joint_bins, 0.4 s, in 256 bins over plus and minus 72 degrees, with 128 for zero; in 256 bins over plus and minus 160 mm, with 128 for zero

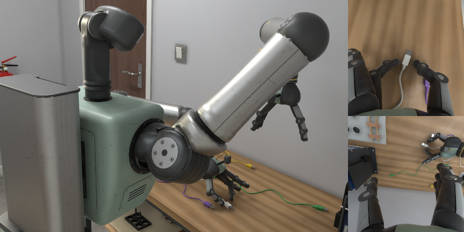R joints -27 146 41 97 -80 47 45, 507 -296 1079, 0 0 -100, 0 100 0, 126, tips 0 -75 145, 23 74 147, 0 74 147, -23 74 147. L joints 81 17 -90 97 -50 4 158, 464 -159 805, -10 -63 -77, -98 18 -2, 29, tips 0 24 144, 23 -98 133, 0 -23 146, -23 -99 132. Torso joints 602. Base. Camera -479 -640 1427, 76 58 -30, 61 -79 4

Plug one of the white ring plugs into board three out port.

128 128 128 128 128 128 128 255 128 128 128 128 128 128 128 128 128 128 128 128 127 128 128 127 128 128 127 60 128 128 128 128 129 129 128 128 128 128 128 128 128 128 128 128
